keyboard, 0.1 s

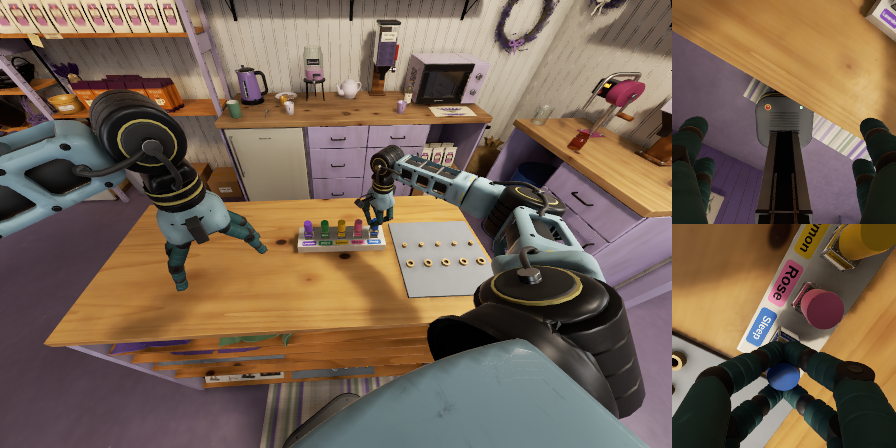R 132 531 514, 0 100 0, -54 0 84, 0, tips 19 -6 131, 19 6 131, -19 5 131, -19 -7 131. L -199 323 225, 0 100 0, 84 0 54, 112, tips 19 66 131, 19 -66 131, -19 -66 131, -19 66 131. Head -33 47. Camera 636, 0 73 68, 100 0 0

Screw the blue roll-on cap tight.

R> thumb 0 2 -1 index 0 -2 -1 middle 0 -2 -1 ring 0 2 -1
